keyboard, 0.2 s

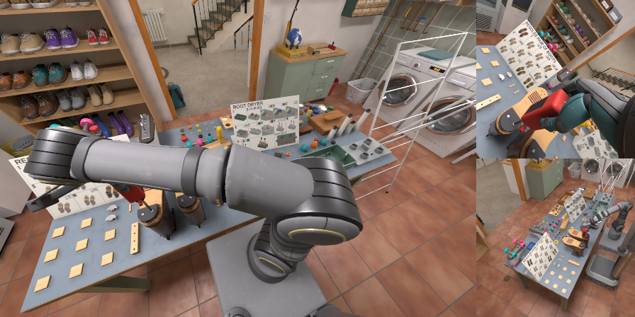R -288 344 215, -1 100 0, -55 0 83, 36, tips 14 14 104, 17 63 105, 3 63 105. Base. Head -22 50. Camera 742, 0 76 64, 100 0 0

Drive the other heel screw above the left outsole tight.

> x15
